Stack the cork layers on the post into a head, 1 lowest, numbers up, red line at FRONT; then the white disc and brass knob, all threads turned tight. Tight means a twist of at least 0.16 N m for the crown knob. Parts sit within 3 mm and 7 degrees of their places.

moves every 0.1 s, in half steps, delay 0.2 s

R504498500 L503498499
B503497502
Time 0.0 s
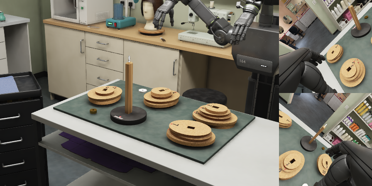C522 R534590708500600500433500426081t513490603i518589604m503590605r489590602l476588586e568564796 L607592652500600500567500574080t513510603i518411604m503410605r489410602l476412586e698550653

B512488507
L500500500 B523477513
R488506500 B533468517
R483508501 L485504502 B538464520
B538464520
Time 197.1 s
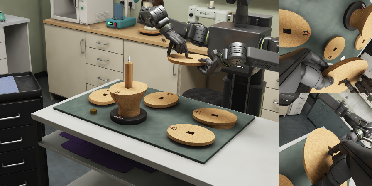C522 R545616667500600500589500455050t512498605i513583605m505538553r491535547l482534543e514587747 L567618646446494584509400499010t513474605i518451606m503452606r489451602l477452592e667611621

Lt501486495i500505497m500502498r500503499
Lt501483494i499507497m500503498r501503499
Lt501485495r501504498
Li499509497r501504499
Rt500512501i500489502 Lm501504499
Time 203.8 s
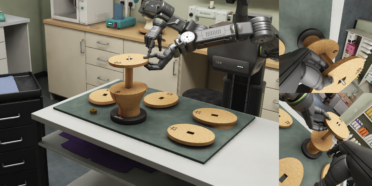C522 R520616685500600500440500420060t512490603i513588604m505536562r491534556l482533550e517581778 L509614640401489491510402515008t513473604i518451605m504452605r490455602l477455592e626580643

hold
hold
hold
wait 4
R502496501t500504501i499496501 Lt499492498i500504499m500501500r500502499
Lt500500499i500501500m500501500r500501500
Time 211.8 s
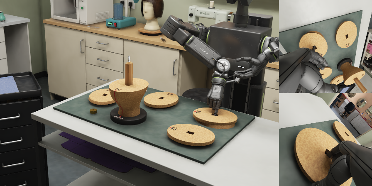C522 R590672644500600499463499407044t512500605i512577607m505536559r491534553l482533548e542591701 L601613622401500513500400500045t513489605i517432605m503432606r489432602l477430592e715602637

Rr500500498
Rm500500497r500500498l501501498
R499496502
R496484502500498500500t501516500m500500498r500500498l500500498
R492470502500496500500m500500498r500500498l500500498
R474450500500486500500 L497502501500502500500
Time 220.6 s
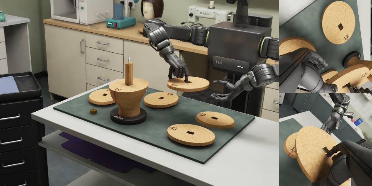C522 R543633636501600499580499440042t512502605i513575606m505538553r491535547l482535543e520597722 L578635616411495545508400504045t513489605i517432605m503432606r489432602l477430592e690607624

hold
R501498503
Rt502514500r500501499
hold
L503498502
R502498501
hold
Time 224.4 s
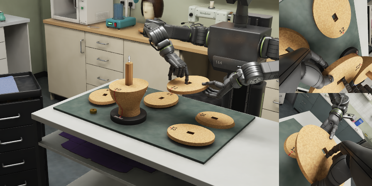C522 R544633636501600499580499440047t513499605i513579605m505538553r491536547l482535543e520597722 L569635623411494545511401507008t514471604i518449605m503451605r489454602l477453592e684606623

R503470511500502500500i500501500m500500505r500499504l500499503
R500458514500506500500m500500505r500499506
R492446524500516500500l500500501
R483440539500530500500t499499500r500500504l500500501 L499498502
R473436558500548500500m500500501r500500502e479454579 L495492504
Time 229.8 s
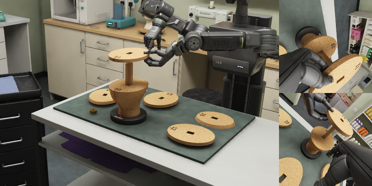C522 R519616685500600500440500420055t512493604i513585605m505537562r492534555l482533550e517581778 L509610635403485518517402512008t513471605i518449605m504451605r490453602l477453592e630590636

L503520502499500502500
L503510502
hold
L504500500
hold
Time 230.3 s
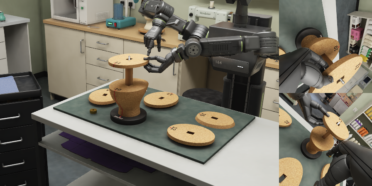C522 R519616685500600500440500420055t512493604i513585605m505537562r492534555l482533550e517581778 L509614635403484518518402512008t513471605i518449605m504451605r490453602l477453592e630592635

hold
R504496500t500503501i500498501 Lt500492498i500503499m500501500r500502499
Rt500508502i500493502m500500499r500500499l501500499 Lt499500500i500501500m500501500r500501500
Rt500502501i500499501m500499500r500500501l501500500 L502500501t500501500i500499500m500499500r500499500l500499500
Rt500506501i500495501m500500499r500500499l501500499 L502502501t500501500i500498500m500498500r500498500l500498500
Rt500510501i500491501m500500497r500500497l500500498 L501510503t500501500i500497500m500497500r500497500l500497500
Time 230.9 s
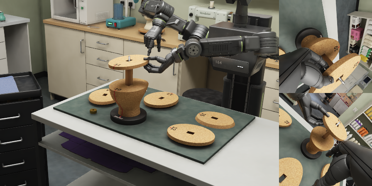C522 R520616685500600500440500420048t512498606i513580606m505537562r492534555l482533550e517581778 L509614635403484518518402512012t513474605i518448605m504450605r490453602l477453592e630592635

Rt500512501i500489501m500500497r500500497l500500498 L501518503t500502499i500497500m500497500r500496500l500496500
Rm500500497l500500498 L502532501499500497500t500508499i500491500m500492500r500489500l500492500
Rt500489498i500514497m500500502r500500502l500500502 L504544500500500493500t500513499i500487500m500487500r500486500l500487501
Rm500500503r500500502l500500501 L506552501499500483500t500514500i500486500m500486500r500483500l500483500
L509554501497500470500r500490500
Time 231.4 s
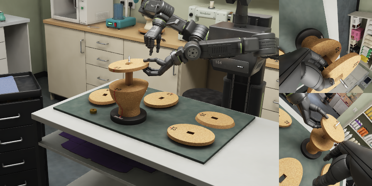C522 R520615685500600500440500420032t512507606i513568608m505536559r492534553l482533548e517581778 L508618635403486518517402512027t513480605i518439605m504442605r489443602l477444592e629593635

Rm500500502r500500501l500500501 L511544502497500460500i499496500r500494500l500491499
Rr500500501 L516530501496500453500t500501500
L529516499497500456500i500501500l500498500
L547508496497500463500i500501500
R504500498 L576498491
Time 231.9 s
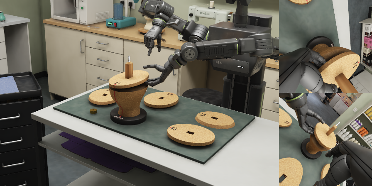C522 R520616685500600500440500420051t512495605i513580606m505536563r492534555l482533550e517581778 L510628635402511518492401514046t512490605i517430605m504432605r489432603l477430592e625593638

R508504491 L603490486501498491500
R515512469 L629482482503498502500i500501500
R523520444 L650476478506496506500e646462452
R534534412 L663472477508496510500e663470458
R543544386 L670470477510496511500e674482467
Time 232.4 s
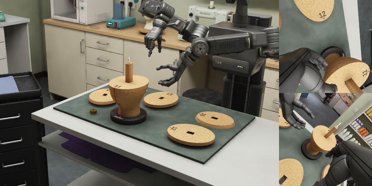C522 R521618679500600500440500420051t512495605i513581606m505536563r492534555l482533550e517579773 L533626631403518516484402513045t512489605i518432605m504432605r489432603l477429592e643585631

R551554366 L673470476509498513500
R553558354 L673470476509498513500
R557562349e533494334 L673470476509498513500
R556562346e545506334 L672468478509496513500
R558564347e552520337 L671468480509496513500
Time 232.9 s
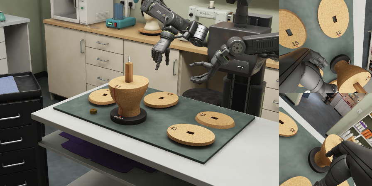C522 R530627655500600501440501420051t512495605i513581606m505536563r492534555l482533550e520574746 L564621626402510514491401507045t512489605i518432605m504432605r489432603l477429592e679585627

R558564347e561538342 L665470481510498511500
R556564346e569552348 L645474482508498510500
R555562348e580564354 L619478487506500509500
R553560351e588576364 L584482491
R549558361e596586373 L552488497502500504500
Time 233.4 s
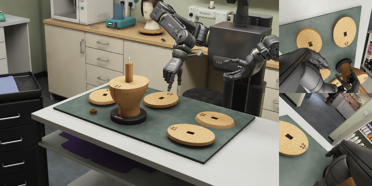C522 R542641621500600502440501420051t512495605i513581606m505536563r492534555l482533550e533580714 L597615622401501512499400501045t512489605i518432605m504432605r489432603l477429592e710598634

R543548383494500501500e590584398
R533538410e575582422
R522524443e550564451
R511514471e527546472
hold
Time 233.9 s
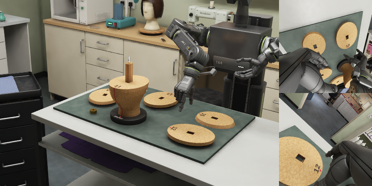C522 R550649601500600500440500420051t512495605i513581606m505536563r492534555l482533550e549596695 L601614621401500512500400500045t512489605i518432605m504432605r489432603l477429592e715601638

R501502498
L501498503
R499498502
hold
hold
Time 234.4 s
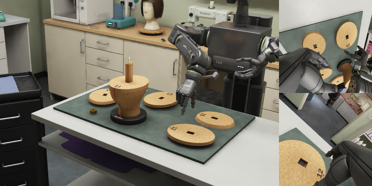C522 R550650599500600499440499420051t512495605i513581606m505536563r492534555l482533550e550599694 L601614621401500512500400500045t512489605i518432605m504432605r489432603l477429592e715601638

hold
hold
R499498506 L497498505
R496498507 L496498507
R496498507
L497498505
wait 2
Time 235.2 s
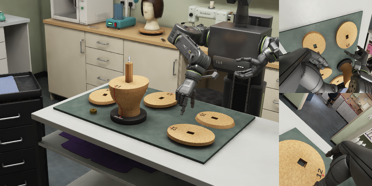C522 R549650600500600499440499420051t512495605i513581606m505536563r492534555l482533550e549598694 L601614622401500512500400500045t512489605i518432605m504432605r489432603l477429592e715601637

R502500504
R507508504
R514520504
R527540503e505534492
R539558501e507554488
R547572501e510574485
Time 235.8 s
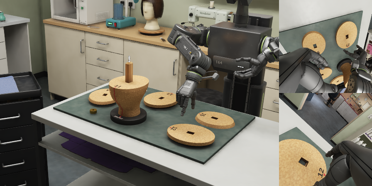C522 R552654600500600499440499420051t512495605i513581606m505536563r492534555l482533550e550600694 L601614622401500512500400500045t512489605i518432605m504432605r489432603l477429592e715601637

R547578501e513576487
R537572502e514572490 Le497500498
R524562503e511566493
R512546503e510550495
R505532503e507538500
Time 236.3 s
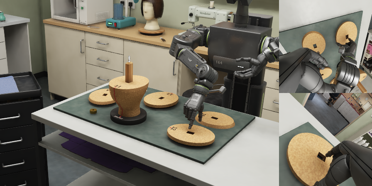C522 R559667599500600499440499420051t512495605i513581606m505536563r492534555l482533550e551613692 L601614621401500512500400500045t512489605i518432605m504432605r489432603l477429592e715601637

R502518504e504526500
Re504520498
R500502504i500504499
hold
hold
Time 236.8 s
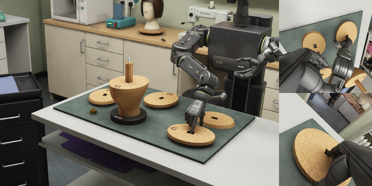C522 R560672599500600499440499420052t512495605i513582606m505536563r492534555l482533550e552619692 L601614621401500512500400500045t512489605i518432605m504432605r489432603l477429592e715601637

hold
Rt500503500i500499500
Rt500505500i500496500 L500496504
hold
Rt500504500i500496500
Rt500504500i500496500
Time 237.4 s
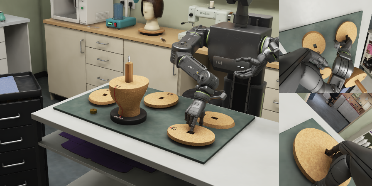C522 R560672600500600499440499420046t513500605i513580605m505536563r492534555l482533550e552619692 L601613622401500512500400500045t512489605i518432605m504432605r489432603l477429592e715601637

Rt500504500i500495500
Rt500504500
hold
Rt500509501i500492501m500500498r500500498l500500498
Rt501515500i501486501m500500497
Ri501485501r500500497l501500498
Rt501515500i501485500m500500497l501501498
Rt500514500m500500497r500500498
Rr500500498l500500498
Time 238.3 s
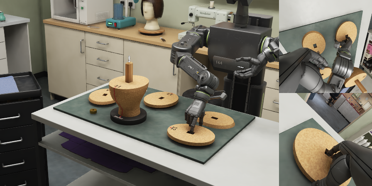C522 R560672600500600499440499420041t513503605i513577606m505536559r492534552l482534547e552619692 L601613622401500512500400500045t512489605i518432605m504432605r489432603l477429592e715601637

Rm500500497r500500498l500500498
R500494504
R499484506500498500500m500500497r500500498l500500498
R497468512500494500500
R494448529500484500500
R490428550500470500500m500501498r500501498l500501499
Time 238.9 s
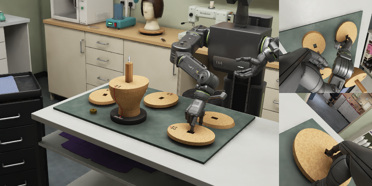C522 R560670600500600499441499419041t512503605i513577606m505537554r492533549l482534544e550618692 L601613622401500512500400500045t512489605i518432605m504432605r489432603l477429592e715601637

R482410578500454500500 L496502502500502500500
R475400605500438500500 L491508499499504502500
R470392623500428500500 L475522491498514503500
R469390632501422498500e389458624 L454540483495526504500
R470394630501420498500t501515500r499501499l500500499e407462626 L426562470494544506500
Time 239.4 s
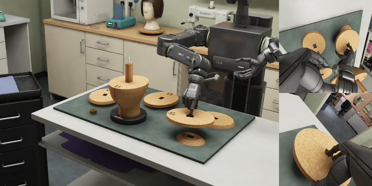C522 R556652617499600499474499403042t512503605i513577606m505538553r492534548l482535543e531610706 L599615621401499516501400501045t512489605i518432605m504432605r489432603l477429592e714601636

R470400623501424498500 L405582459493556507500
R476418603500436500500 L397590457495560508500
R482436578500452500500 L401584459494556510500
R490458553501468498500 L421566472496544510500
L445546482497532508500
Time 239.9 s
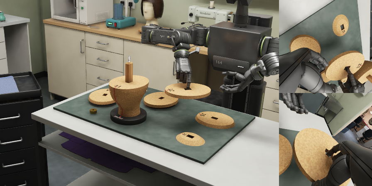C522 R551636636500600499516499401042t513503605i513577606m505538553r491535547l482535543e516605727 L583629614412497548505400503045t512489605i518432605m504432605r489432603l477429592e692603625

L469524493
L485510498
L494502501
hold
hold
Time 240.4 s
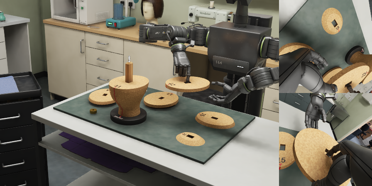C522 R550633640500600500523500403042t513503605i513577606m505538553r491535547l482535543e515604730 L576635612420495560509400503045t512489605i518432605m504432605r489432603l477429592e681608622

hold
hold
L502498501
hold
R502498501
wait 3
L495500508t500497500i500503500m500503500r500503500l500502500
L486498515t500495500i500505500m500505500r500505500l500504500
L472498525i500505500r500505500l500504500
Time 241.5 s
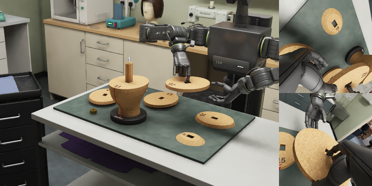C522 R550633640501600500523500403042t513503605i513577606m505538553r491535547l482535543e515604730 L575635612420495560509400503042t513488605i518433605m504433605r489433603l477431592e681608622

L463496533t500495500i500505500m500505500r500506500l500504500e467490496
L459496536t500495500i500505500m500505500r500506500l500504500
L463496533i500505500m500505500r500506500l500504500
L473496524t500495500i500505500m500505500r500506500l500504500
L484498514t500495500i500505500m500505500r500506500l500504500
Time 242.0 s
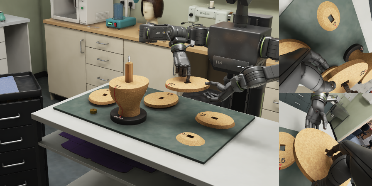C522 R550633640501600500523500403042t513503605i513577606m505538553r491535547l482535543e515604730 L569635617420495560509400503029t513482605i518440605m504440605r489441603l477436592e676606621

Lt500495500i500505500m500505500r500506500l500505500
Lt500495500i500505500m500505500r500506500l500505500
Rt502515500i500486500r500501500 Lt500495500i500505500m500505500r500506500l500505500
Lt500495500i500505500m500505500r500506499l500505500
Lt500494500i500505500m500505500r500506499l500505500
